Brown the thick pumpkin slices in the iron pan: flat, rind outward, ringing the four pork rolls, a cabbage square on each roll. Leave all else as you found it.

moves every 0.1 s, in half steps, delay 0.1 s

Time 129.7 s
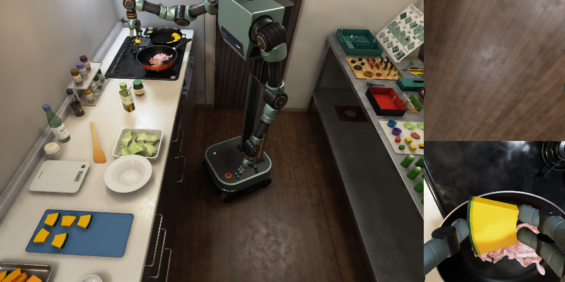C546 R377704669499600499528501596043t500469645i512529647m488529647e453668677 L552839502495599487592510538126t500575645i512426647m488426647e577707526

B469479472
B475482477
B480485481
B485489486
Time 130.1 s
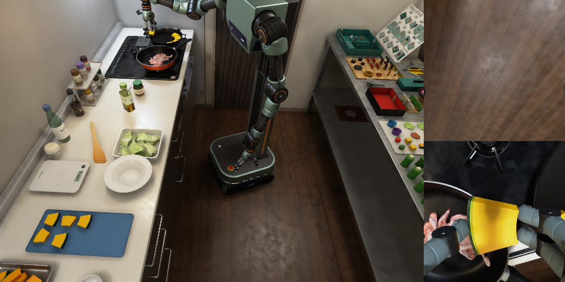C546 R394704697499600499536501593043t500469645i512529647m488529647e470668699 L553839516494599487595510530126t500575645i512426647m488426647e580707538

B489493490
B495497495
hold
hold
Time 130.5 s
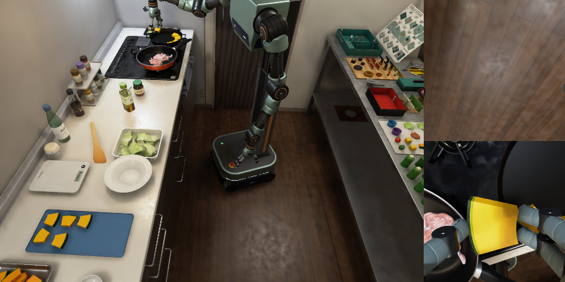C546 R400704707499600499539501592043t500469645i512529647m488529647e477668707 L554839521493599488596510527126t500575645i512426647m488426647e582707542

hold
hold
hold
hold
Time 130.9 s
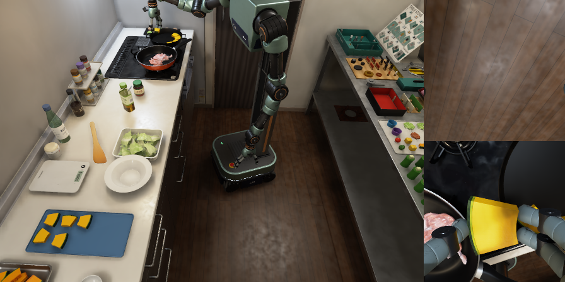C546 R400704707499600500539501592043t500469645i512529647m488529647e477668706 L553839521494599488596509527126t500575645i512426647m488426647e582707542

hold
hold
hold
hold
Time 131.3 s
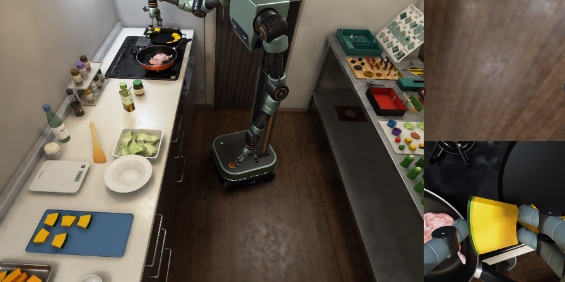C546 R400704707499600500539501592043t500469645i512529647m488529647e477668707 L553839521494599488596510527126t500575645i512426647m488426647e582707542

hold
R504500501500498500500
R505512509496490501500
R507528521490478499500
